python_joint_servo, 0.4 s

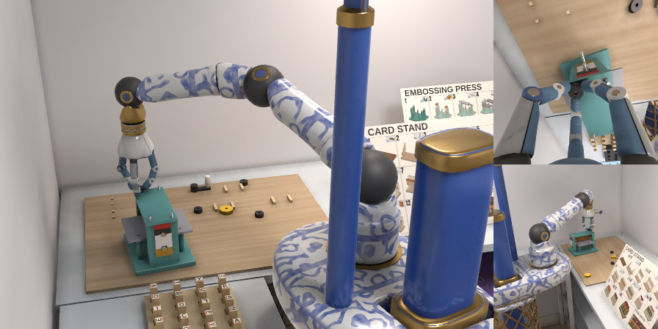R joints -5 68 62 58 -56 80 -156, 582 311 165, 0 0 -100, -85 -52 0, 21, tips 0 -18 146, 16 8 147, -16 10 147. Torso joints 578. Base. Camera -883 789 935, 80 -43 -43, -48 -88 -1
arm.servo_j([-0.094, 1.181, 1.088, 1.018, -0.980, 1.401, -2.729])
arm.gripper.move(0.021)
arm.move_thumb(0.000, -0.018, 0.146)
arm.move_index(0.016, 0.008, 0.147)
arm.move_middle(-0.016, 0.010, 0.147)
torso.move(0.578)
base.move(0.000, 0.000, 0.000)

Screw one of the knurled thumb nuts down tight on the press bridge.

arm.servo_j([-0.123, 1.137, 0.987, 1.020, -0.886, 1.360, -1.865])
arm.gripper.move(0.004)
arm.move_thumb(0.000, -0.006, 0.140)
arm.move_index(-0.002, 0.000, 0.137)
arm.move_middle(0.000, -0.001, 0.137)
